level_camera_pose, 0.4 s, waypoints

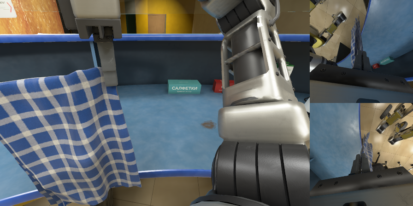R -78 73 239, -4 99 14, 25 14 -96, 4. L -285 73 186, 42 87 26, -25 -17 95, 2. Camera 408, 0 46 89, 100 0 0
R481518310496599514525514404004 L429518297542587526475483595002

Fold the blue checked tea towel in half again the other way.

R481518310496599514525515404006 L429518296542587527475482595000
